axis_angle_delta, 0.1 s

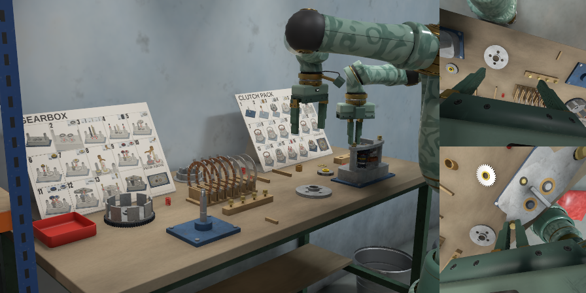R 383 26 143, -1 -1 -100, -61 -79 1, 12. L 379 274 218, 1 0 -100, 0 100 0, 110. Base. Camera -457 1378 466, 72 -66 -22, -67 -74 0

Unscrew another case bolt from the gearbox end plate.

right position: -0.1 0.1 0.1; rotation: 0.02 0.00 1.00 29.5; gripper: 0.0
left position: 0.0 0.0 0.0
base: 0.0 0.0 0.0
